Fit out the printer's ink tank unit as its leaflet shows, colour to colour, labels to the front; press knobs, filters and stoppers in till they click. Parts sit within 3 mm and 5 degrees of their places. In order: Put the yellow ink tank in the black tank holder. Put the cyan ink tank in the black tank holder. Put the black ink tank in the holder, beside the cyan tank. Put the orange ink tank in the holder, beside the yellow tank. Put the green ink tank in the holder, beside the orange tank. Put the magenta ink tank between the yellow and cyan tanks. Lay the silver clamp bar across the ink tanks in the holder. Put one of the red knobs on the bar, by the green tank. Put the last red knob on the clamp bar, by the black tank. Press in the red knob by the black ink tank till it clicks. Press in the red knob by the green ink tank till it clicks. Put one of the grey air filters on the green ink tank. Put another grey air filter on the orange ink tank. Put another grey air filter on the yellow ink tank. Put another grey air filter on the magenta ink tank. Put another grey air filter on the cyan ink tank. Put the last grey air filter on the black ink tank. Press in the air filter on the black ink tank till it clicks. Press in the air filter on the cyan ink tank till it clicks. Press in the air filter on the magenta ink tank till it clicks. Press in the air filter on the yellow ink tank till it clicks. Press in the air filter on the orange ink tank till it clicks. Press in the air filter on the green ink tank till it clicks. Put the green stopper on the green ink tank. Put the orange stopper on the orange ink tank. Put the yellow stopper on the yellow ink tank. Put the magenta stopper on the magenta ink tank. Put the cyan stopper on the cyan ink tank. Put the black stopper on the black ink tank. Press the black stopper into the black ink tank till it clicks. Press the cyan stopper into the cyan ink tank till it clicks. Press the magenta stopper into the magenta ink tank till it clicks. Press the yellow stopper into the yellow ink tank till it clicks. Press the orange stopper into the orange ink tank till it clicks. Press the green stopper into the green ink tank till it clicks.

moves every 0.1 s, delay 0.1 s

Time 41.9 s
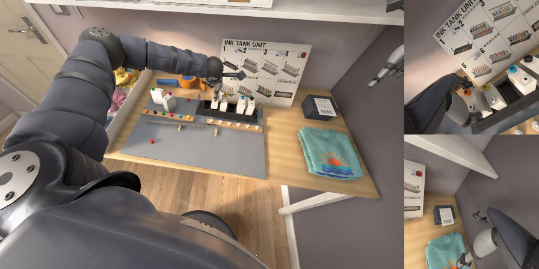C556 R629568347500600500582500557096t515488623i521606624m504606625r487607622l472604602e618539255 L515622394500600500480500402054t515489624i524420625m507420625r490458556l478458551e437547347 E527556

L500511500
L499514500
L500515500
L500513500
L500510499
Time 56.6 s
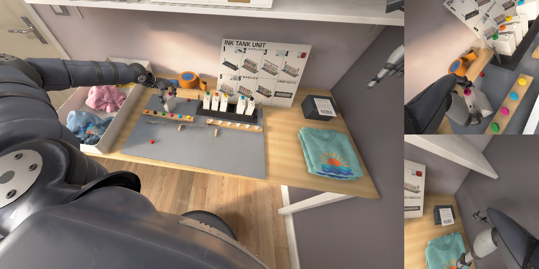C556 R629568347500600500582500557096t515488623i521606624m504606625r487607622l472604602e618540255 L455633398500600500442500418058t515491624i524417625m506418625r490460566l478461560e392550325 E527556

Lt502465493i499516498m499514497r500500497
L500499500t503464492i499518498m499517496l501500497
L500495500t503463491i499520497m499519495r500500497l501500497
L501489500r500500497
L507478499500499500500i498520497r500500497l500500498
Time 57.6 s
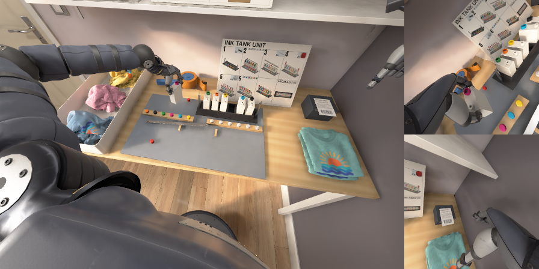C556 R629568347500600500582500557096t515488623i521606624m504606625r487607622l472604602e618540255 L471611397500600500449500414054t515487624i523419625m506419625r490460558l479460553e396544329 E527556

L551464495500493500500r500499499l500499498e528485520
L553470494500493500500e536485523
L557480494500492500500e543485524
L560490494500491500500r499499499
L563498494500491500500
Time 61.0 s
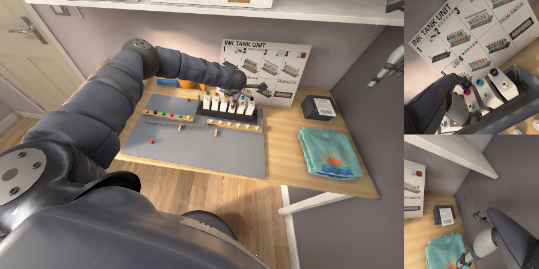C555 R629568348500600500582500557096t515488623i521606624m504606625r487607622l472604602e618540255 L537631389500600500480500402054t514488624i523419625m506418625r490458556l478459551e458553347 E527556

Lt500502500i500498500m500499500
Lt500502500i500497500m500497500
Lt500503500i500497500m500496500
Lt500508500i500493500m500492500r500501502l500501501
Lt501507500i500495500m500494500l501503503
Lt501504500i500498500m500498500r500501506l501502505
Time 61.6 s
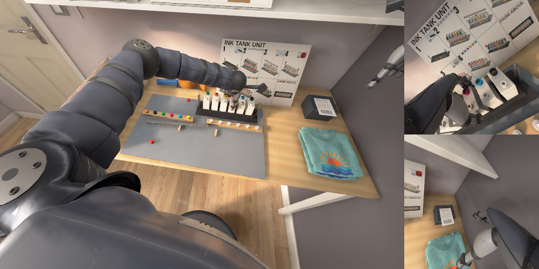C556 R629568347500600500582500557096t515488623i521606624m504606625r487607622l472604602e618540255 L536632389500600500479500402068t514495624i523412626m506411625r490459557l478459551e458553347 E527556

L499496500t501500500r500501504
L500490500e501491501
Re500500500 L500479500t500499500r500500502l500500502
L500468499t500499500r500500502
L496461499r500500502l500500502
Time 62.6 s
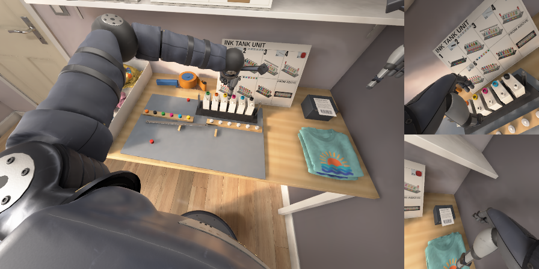C556 R629568347500600500582500557096t515488623i521606624m504606625r487607622l472604602e618540255 L524611386500600501481501402053t515487624i524419626m506420625r490460566l478461559e439540347 E527556

L443503483499499501500t500490500i500513500m501512500e446497488
L444509483499498501500t500491500i500507500m501505500
L446515484t500497500i500506500m500505500
L447522484t500497500
L448526484499499500500t500497499i500505499m500503499
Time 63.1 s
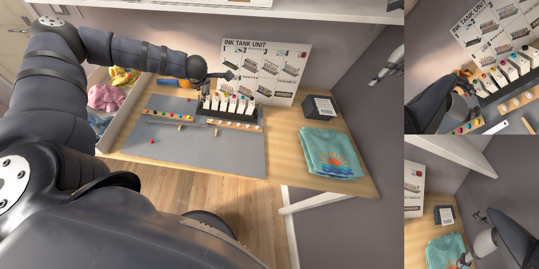C556 R629568347500600500582500557096t515488623i521606624m504606625r487607622l472604602e618539255 L498613378500600501483501401030t515476625i524431626m507431625r490460566l478461559e416541341 E527556

L449527485500498500500t501487497i499508498m500507498r500500498l501499498e460511476
L451529486t500499500i500500499m500499500r501500500l501500500
L456530487500499500500m500498501r500500501
L466531489i500496501r500500501
L479530493
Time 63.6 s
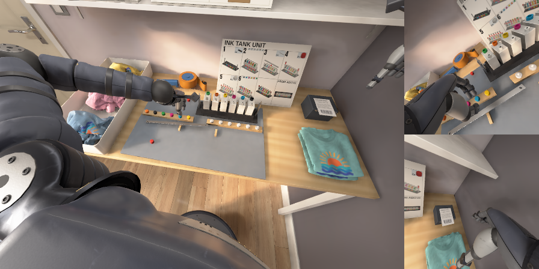C555 R629568347500600500582500557096t515488623i521606624m504606625r487607622l472604602e618540255 L471629371500600500486501401022t516471624i524435625m506434625r491460566l479461559e395548328 E527556

L490526497
L497518499
L500509500500499500500
L500503500
hold
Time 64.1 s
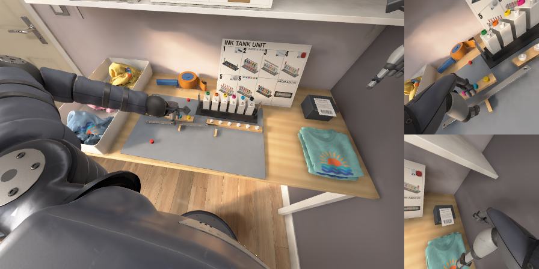C556 R629568347500600500582500557096t515488623i521606624m504606625r487607622l472604602e618540255 L465640369500600500486500401025t515473624i523433625m506433625r490460566l479461559e393552326 E527556

hold
hold
L500506500499500498500
L499512500499500496500
L499515500500500496500
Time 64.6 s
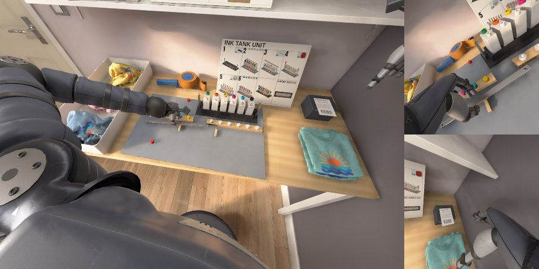C556 R629568347500600500582500557096t515488623i521606624m504606625r487607622l472604602e618540255 L465642369502600499486500401025t515473624i523433625m506433625r490460566l479461559e393552326 E527556

L499514501
L500509500500500499500
hold
hold
hold
Lt500495500i500504500m500504500
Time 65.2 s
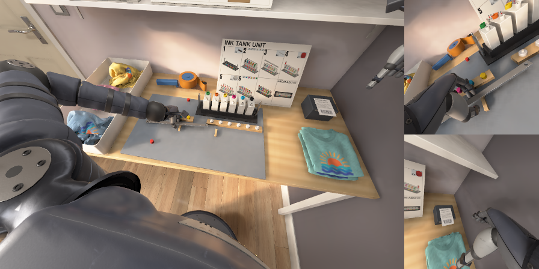C556 R629568347500600500582500557096t515488623i521606624m504606625r487607622l472604602e618540255 L465647369505600499487500401025t515473624i523433625m506433625r490460566l479461559e394554327 E527556

Li500505500m500505500
Lt500495500i500505500m500505500
Lt500496500i500505500m500505500
Lt500496500i500505500m500505500
Lt500496500i500506500m500506500
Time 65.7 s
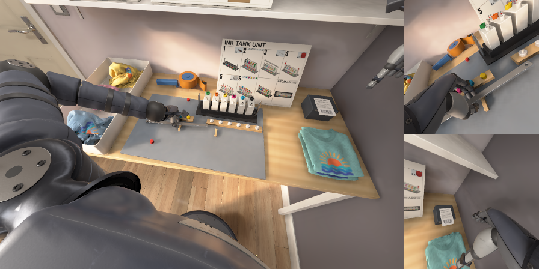C556 R629568347500600500582500557096t515488623i521606624m504606625r487607622l472604602e618540255 L465647369505600499487500401013t515467624i524440626m506439626r490460566l479461559e394554327 E527556

Lt500498499i500502499m500502499
Lt500491497i499504498m500504498r500500498l500500499
Lt501484494i499506497m499506496r500500497l500500497
L500500500t502482494i499507497m499507496l501500497
Li499508497m499508496r500500497
Lr500500497l501499497
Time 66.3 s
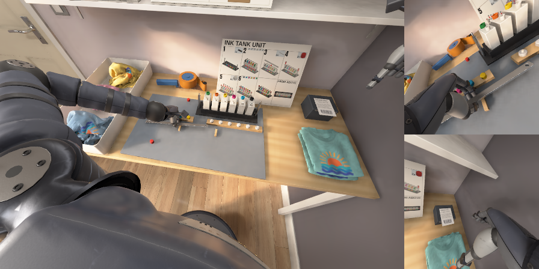C556 R629568347500600500582500557096t515488623i521606624m504606625r487607622l472604602e618540255 L465647369505600499487500401009t515466624i524441625m506441625r490460564l479461557e394554327 E527556

hold
Lr500500497
L500499500r500500497l500500498
L500497500
L501494500
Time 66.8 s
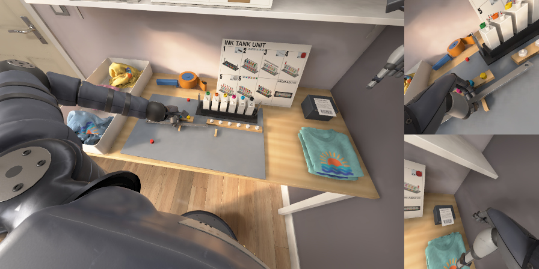C556 R629568347500600500582500557096t515488623i521606624m504606625r487607622l472604602e618540255 L465646369505600499486500401009t515466624i524442625m506441625r490460559l479460553e394554326 E527556

L503487501r500499498l500499499
L507481502500501501500
L516477505500501502500
L527476509500501503500r499499499l500499499
L535476512500501503500
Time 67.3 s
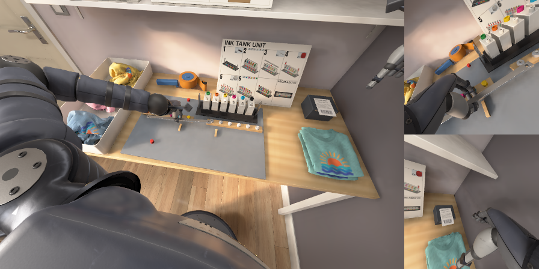C555 R629568348500600500582500557096t515488623i521606624m504606625r487607622l472604602e618540255 L470638371504600499485500401009t515466624i524442625m506441625r491459557l479459552e394552327 E527556

L538478513500501503500e531489524
L539478513501501502500i498509497r500498499
L539478513
L539477513500501500500
L539477513
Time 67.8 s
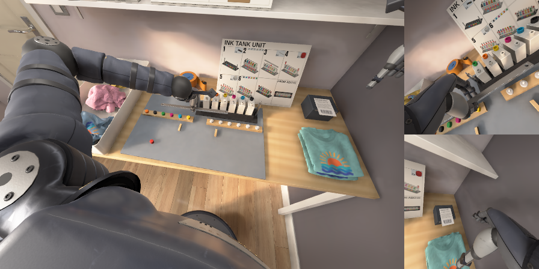C556 R629568347500600500582500557096t515488623i521606624m504606625r487607622l472604602e618540255 L490626377500600500484500401009t515466624i524442625m506441625r490457556l478458551e410548338 E527556

L540480513500501500500e535489514
L540482514
L542485514501502500500
L542488514
L542492514
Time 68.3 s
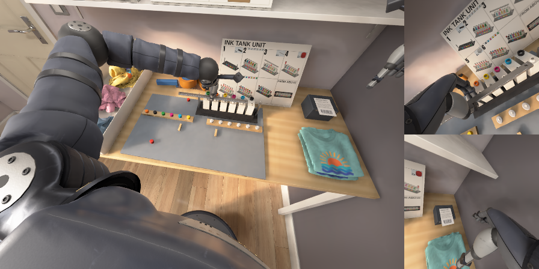C556 R629568347500600500582500557096t515488623i521606624m504606625r487607622l472604602e618540255 L512617384500600500481500402009t515466624i524442625m506441625r490457556l478459551e429543345 E527556

L541494514500501500500e540498505
L535500511
L527504508501501500500
L515507505501501501500
L506507502501500502500
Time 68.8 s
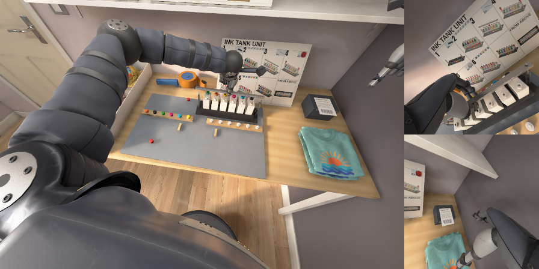C556 R629567347500600500582500557096t515488623i521606624m504606625r487607622l472604602e618539255 L530616390499600500480500402009t515466624i524442625m506441625r490457556l478459551e448543347 E527556

L501504501501500502500
L500502500
L499501500500500501500
hold
hold
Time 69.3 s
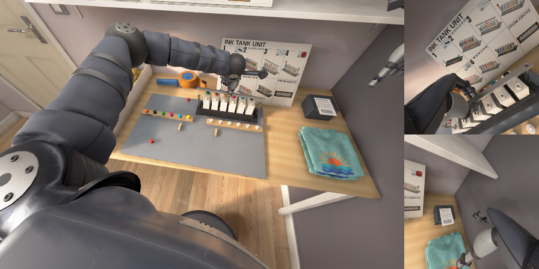C556 R629567347500600500582500557096t515488623i521606624m504606625r487607622l472604602e618539255 L531618391496600501480500402009t515466624i524442625m506442625r490457556l478459551e452545347 E527556

L500500499
L500502498500499500500
L500503499
L500504499
L500505500
L500506500500500501500
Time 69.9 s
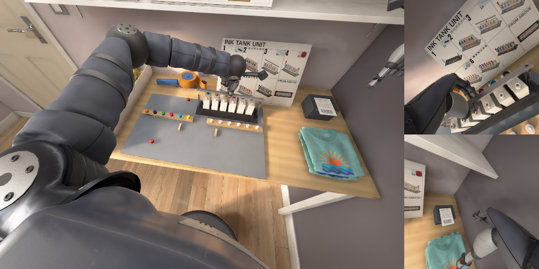C556 R629567347500600500582500557096t515488623i521606624m504606625r487607622l472604602e618539255 L531619390496600500481500402009t515466624i524442625m506442625r490457556l478459551e452546347 E527556

L500505500
L500503499
Lt501483494m500507497
hold
L499500500
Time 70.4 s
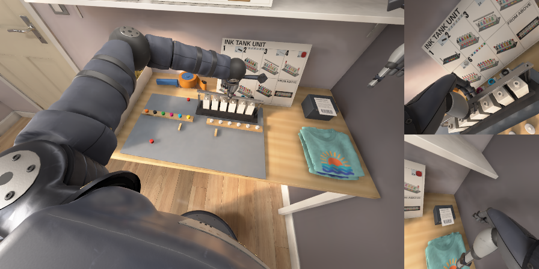C556 R629567347500600500582500557096t515488623i521606624m504606625r487607622l472604602e618539255 L531621390495600500481500402009t515466624i524442625m506441625r490457556l478459551e453547347 E527556

hold
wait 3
L500500500500500499500
L500501501500500498500
L500502500500500498500
L499503500500500497500
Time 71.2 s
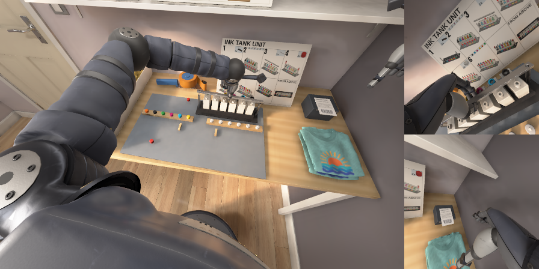C556 R629567347500600500582500557096t515488623i521606624m504606625r487607622l472604602e618539255 L531622390497600500481500402009t515466624i524442625m506441625r490457556l478459551e452547347 E527556

L499503500500500497500
L499503500499500498500
L500502500499501498500
L500501500
hold
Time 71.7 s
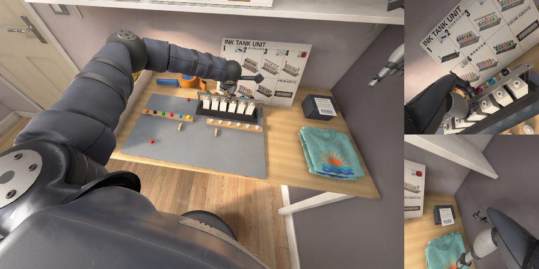C556 R629567347500600500582500557096t515488623i521606624m504606625r487607622l472604602e618539255 L531624390501600499480500402009t515466624i524442625m506441625r490457556l478459551e451549348 E527556

hold
L500501500
Lt502487496i499507498m500505498
L499502500t500496499i500502500m500502500
Lt500501500i500499500m500499500
Lt500502500i500497500m500497500
L500502500t500503500i500496500m500496500
Li500496500
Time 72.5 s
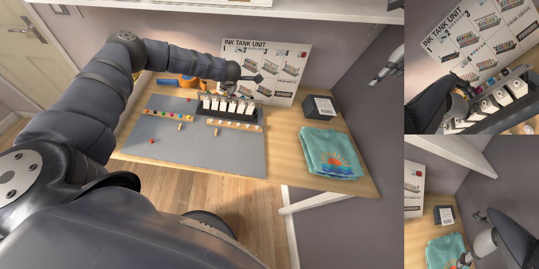C555 R629567348500600500582500557096t515488623i521606624m504606625r487607622l472604602e618539255 L531624391501600500480500402013t515468624i524440625m506441624r490457556l478459551e450549348 E527556

Lm500496501
Li500497500
L500500500i500497501m500496501
L500494500e500494499
L498486500500499500500i501497501e498489500
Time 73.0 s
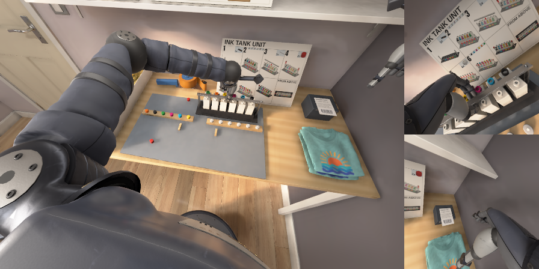C555 R629567348500600500582500557096t515488623i521606624m504606625r487607622l472604602e618539255 L531624390501600500480500402017t515470624i523438625m506438625r490457556l478459551e450549348 E527556

L491478496501497500500
L481477490500494501500t500503500i500497500m500497500r500501502l500501501
L467482483500489501500t500505500i500496500m500496500r500502504l500501503
L455492476500485501500r500503505l500501503e466490496
L448502473500483501500r500501506l501501505e464495495
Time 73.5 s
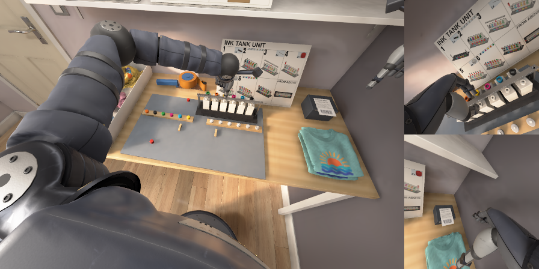C555 R629568347500600500582500557096t515488623i521606624m504606625r487607622l472604602e618540255 L523615386501600500489500401024t515472624i524433626m507433625r490458558l478459552e443544347 E527556

L445508472499482500500l500501504e462501493
L445512471499482500500r500500504l500500503e464504492
L444515471499482501500l500500502
L445516471500482501500r500500502
L445517471500481501500l501500501
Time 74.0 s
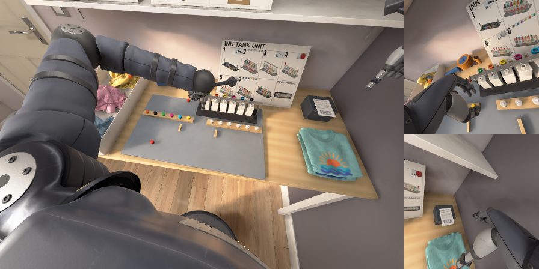C556 R629569348500600500582500557096t515488623i521606624m504606625r487607622l472604602e618540255 L494620372501600501521500402029t515475624i524431626m507431625r490460565l478460558e423545343 E527556

L445516471499482500500r500500501l501500501
L445517471499482500500e464508482
L445518471499482501500e466507480
L447519472499482501500e467508478
L447521473500482500500e467508475
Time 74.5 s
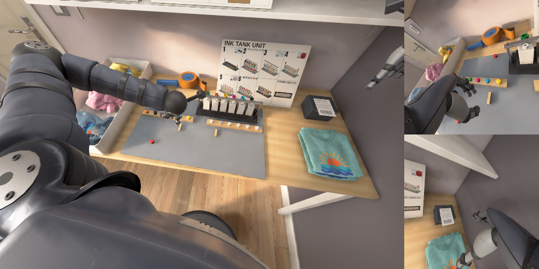C556 R629568347500600500582500557096t515488623i521606624m504606625r487607622l472604602e618540255 L462629356500600500555500416029t515475624i524431626m507431625r490460566l479460559e400550332 E527556

L449522474500483500500e470510473
L457523477500486501500e474511476
L468522482499490501500e483508483
L481517490499494500500e494504492
L492512497500497500500e499502499
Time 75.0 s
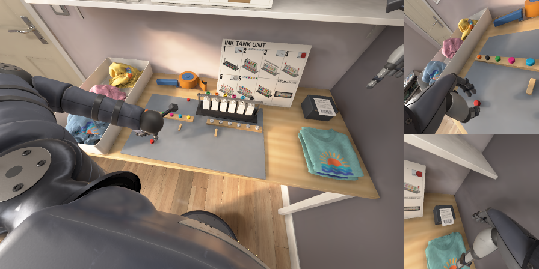C555 R629568348500600500582500557096t515488623i521606624m504606625r487607622l472604602e618540255 L441639345500600500573500432029t515475624i524431626m507431625r490460566l479460559e389554322 E527556

Le501504500
L500502500
hold
hold
L500504499
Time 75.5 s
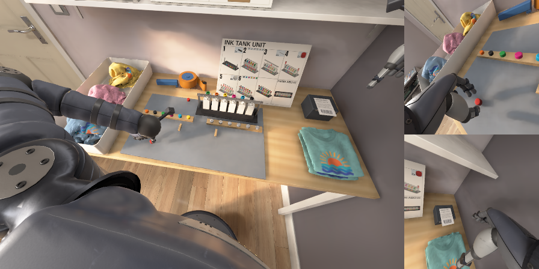C556 R629568347500600500582500557096t515488623i521606624m504606625r487607622l472604602e618539255 L439642344500600500575500434029t515475624i524431626m507431625r490460566l479460559e388555321 E527556

L500510500
L500513500
L500512500e503507502
hold
L500502499
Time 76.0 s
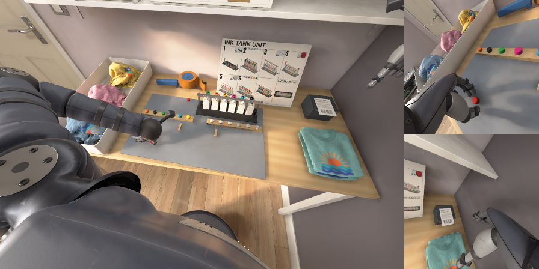C556 R629568347500600500582500557096t515488623i521606624m504606625r487607622l472604602e618540255 L439647344500600500575500434029t515475624i524431626m507431625r490460566l479460559e390557323 E527556

hold
hold
Lt500496500i500506499m500505500
Lt500495500i500507500
Lm500505500
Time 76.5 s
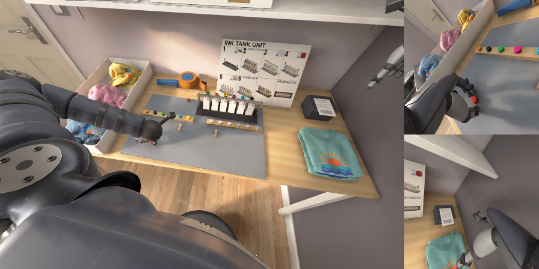C556 R629568347500600500582500557096t515488623i521606624m504606625r487607622l472604602e618540255 L439648344500600500575500434025t515473624i524434625m507433626r490460566l479460559e390558323 E527556

Lt500496500i500505500m500505500
Lt500496500i499507500m500505500
Lt500496500i499507499m500506500
Lt500501500i500502500m500506500
L500501500t500501500i500501499m500506500
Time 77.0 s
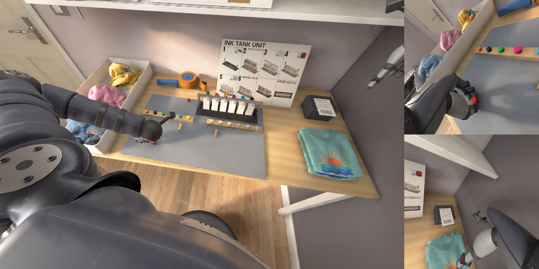C556 R629568347500600500582500557096t515488623i521606624m504606625r487607622l472604602e618540255 L439648344500600500575500434013t515469625i524441626m507441626r490460566l479460559e390558323 E527556

Lt500496499i500504499m500501499
Lt501490498i499505499m500501499r500500499
Lt501486496i499507498m499503497r500500497l500500497
hold
L500500500t502487496i498508497m499505497r500500497
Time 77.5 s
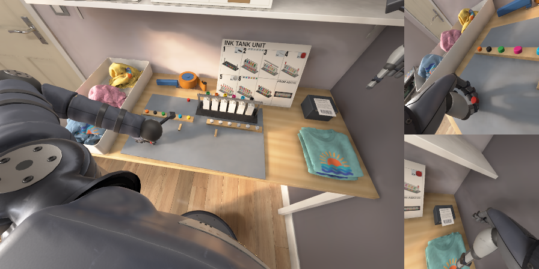C555 R629568348500600500582500557096t515488623i521606624m504606625r487607622l472604602e618540255 L439648344500600500575500434010t515468624i524442626m506443625r490460564l479460557e390558323 E527556

L501497501t502488497m500505498r500500497l501499498
L503493503500501500500l501499498
L511487511500506500500r500500497l500499498
L519481519500511501500
L529478529500516501500r500500497l500500498
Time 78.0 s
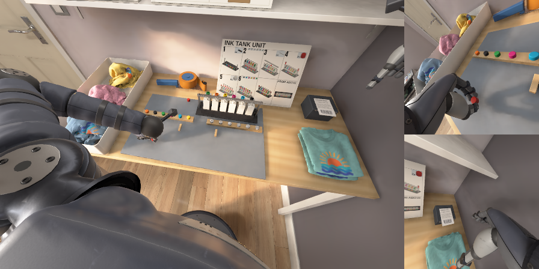C555 R629568348500600500582500557096t515488623i521606624m504606625r487607622l472604602e618540255 L443643349500600500569500428010t514468624i524442626m506443625r490460560l479459554e391557324 E527556

L537477537500520500500
L542477541500522500500t502491498i499506498m500502499r500499498l500499498e517491517
L542477541500523500500e519490517
L542477541500523500500t502490497i499507498m500503499r499499499l500499499e517491515
L541477541500523499500t502489497r499499499e519492514
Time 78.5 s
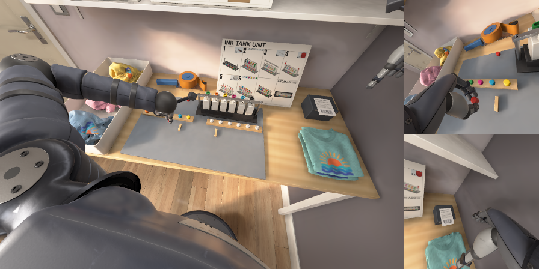C556 R629568347500600500582500557096t515488623i521606624m504606625r487607622l472604602e618539255 L462632367499600500540500408011t515468625i524442626m506443625r490459557l478458552e398553330 E527556

L542478542500523499500t502488496i498508497m500504498e521490515
L542479542501524500500r500499499e523490515
L542481541501524500500r500499499e524491514
L540483540500522499500e524493513
L533488533500518499500e522497511
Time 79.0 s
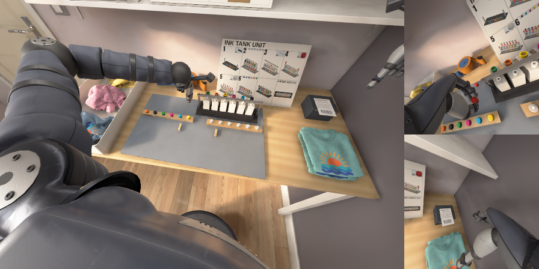C556 R629568348500600500582500557096t515488623i521606624m504606625r487607622l472604602e618540255 L485621389499600500497500400010t515467624i524442626m506443625r490458556l478458551e410548338 E527556

L525494525501514499500e518497508
L513501514501508500500e511501505
L505504505e505502502
hold
L500501500500500499500
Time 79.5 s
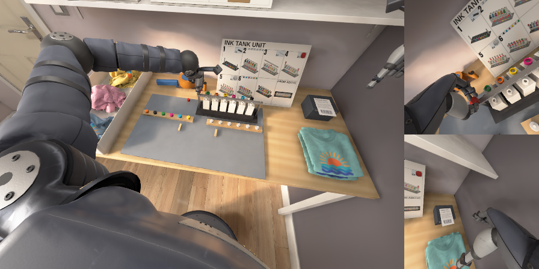C556 R629568347500600500582500557096t515488623i521606624m504606625r487607622l472604602e618540255 L494619398499600500480500402010t515467624i524442626m506443625r490458556l478458551e418547342 E527556

hold
hold
hold
L500501500
L500503500
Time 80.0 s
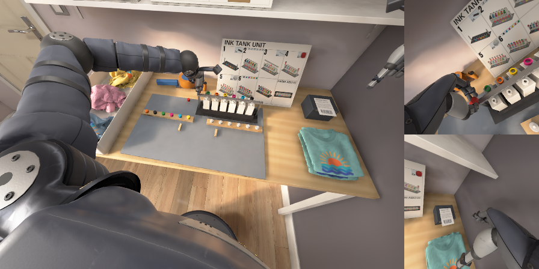C556 R629568347500600500582500557096t515488623i521606624m504606625r487607622l472604602e618540255 L494619398500600500480500402010t515467624i524442626m506443625r490458556l478458551e418547342 E527556

L500505500
L500506500
L500505500
hold
hold
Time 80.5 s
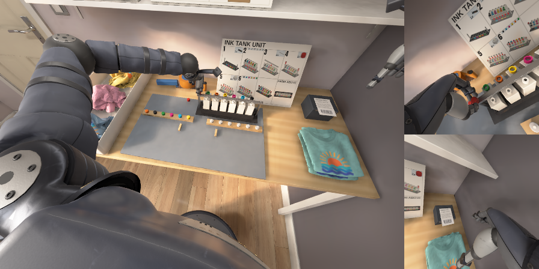C556 R629568347500600500582500557096t515488623i521606624m504606625r487607622l472604602e618540255 L494622398500600500480500402010t515467624i524442626m506443625r490458556l478458551e419548342 E527556

hold
L500502500
Lt502491498i499506498m500502500
L500502499t501497499i500502499m500501500
Lt500501500i500499500m500499500
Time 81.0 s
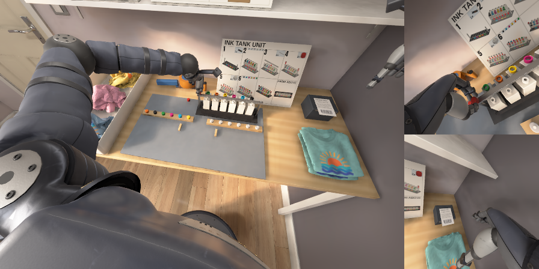C555 R629568348500600500582500557096t515488623i521606624m504606625r487607622l472604602e618540255 L494622398500600500480500402010t515468624i524442626m506443625r490458556l478458551e419549342 E527556

Lt500502500i500498500m500498499
Lt500503500i499497500m500497500
Lt500504500i500496500m500495500
Lt500506500i500491500m500492501r500500503l501502502
Lt501503500i500493500m500493500r500501504l500501503
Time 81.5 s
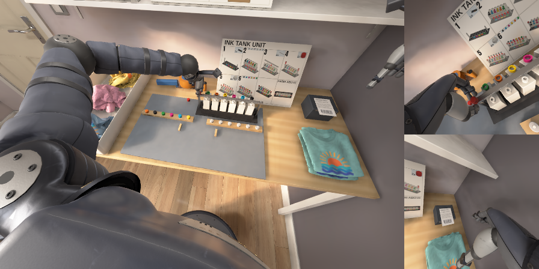C556 R629568347500600500582500557096t515488623i521606624m504606625r487607622l472604602e618540255 L494622398500600500480500402021t514473624i524437626m506437625r490458557l478458552e419549342 E527556

Lr500500505l501502506
Lr500500504
L500499501r500500504l500500503
L499495501500499500500r500500502l500500502
L498490502500497500500r500500502l500500502
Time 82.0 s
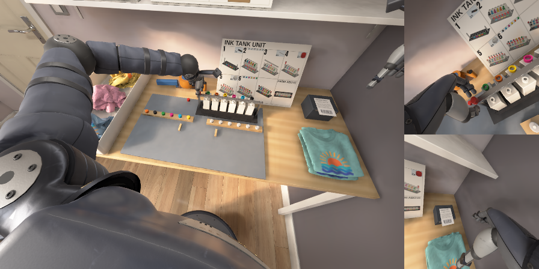C556 R629568347500600500582500557096t515488623i521606624m504606625r487607622l472604602e618540255 L494622398500600500481500402027t515474624i524432626m506432625r490458563l478460558e419548342 E527556

L492489507500490500500
L486493513500483500500t500501500i500499500m500499500r500501501
L480506519500476500500r500501501l500501501
L477522521500471501500e517509506
L477536521500471501500r500501501e522513507
